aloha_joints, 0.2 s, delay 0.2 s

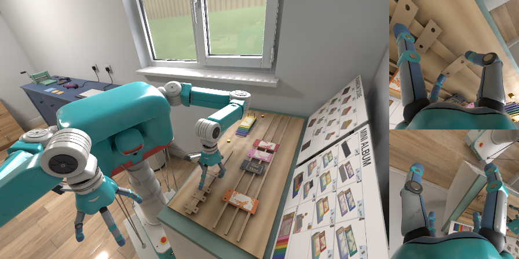R joints 88 46 -47 98 -84 115 162, 456 -163 208, -1 -1 -100, 0 100 -1, 126, tips 0 -73 123, 72 0 123, 0 72 123, -72 0 123. L joints 68 56 -56 120 84 -98 95, 399 203 44, -1 1 -100, -94 -34 1, 55, tips 0 35 123, 90 0 114, 0 -34 123, -90 0 114. Torso joints 324. Base. Camera 814 -109 611, -70 44 -56, 60 79 -13
[1.182, 0.972, -0.975, 2.091, 1.470, -1.711, 1.665, 0.44, 0.000, 0.035, 0.123, 0.090, 0.000, 0.114, 0.000, -0.034, 0.123, -0.090, 0.000, 0.114, 1.531, 0.799, -0.813, 1.705, -1.467, 2.007, 2.821, 1.00, 0.000, -0.073, 0.123, 0.072, 0.000, 0.123, 0.000, 0.072, 0.123, -0.072, 0.000, 0.123, 0.324, 0.000, 0.000, 0.000]

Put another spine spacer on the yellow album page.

[1.041, 1.287, -0.863, 2.247, 1.552, -1.643, 1.524, 0.32, 0.000, 0.032, 0.122, 0.093, 0.000, 0.111, 0.000, -0.030, 0.122, -0.090, 0.000, 0.114, 1.531, 0.799, -0.813, 1.706, -1.467, 2.008, 2.821, 1.00, 0.000, -0.073, 0.123, 0.072, 0.000, 0.123, 0.000, 0.072, 0.123, -0.072, 0.000, 0.123, 0.324, 0.000, 0.000, 0.000]
